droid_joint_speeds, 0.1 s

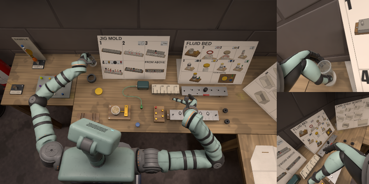R joints 3 87 68 129 -140 135 -102, 383 -395 278, 62 50 -60, 32 -86 -39, 81, tips 13 -10 103, 18 89 104, 3 90 105. L joints 88 50 -56 87 70 -88 121, 706 132 95, 28 -35 -89, -86 -51 -7, 35, tips 12 -14 104, 20 -61 105, 5 -62 105. Torso joints 155. Base. Camera 43 -186 1187, 38 1 -93, 1 -100 0

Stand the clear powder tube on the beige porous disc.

[0.00, -0.01, -0.01, -0.01, 0.00, -0.01, 0.00, 0.00, 0.000, 0.000, 0.000, 0.000, 0.000, 0.000, 0.000, 0.000, 0.000, -0.01, 0.45, 0.05, 1.03, 0.14, -0.42, 0.16, 0.74, 0.000, -0.019, 0.000, 0.000, 0.000, 0.000, 0.000, 0.000, 0.000, 0.000, 0.000, 0.000, 0.00]
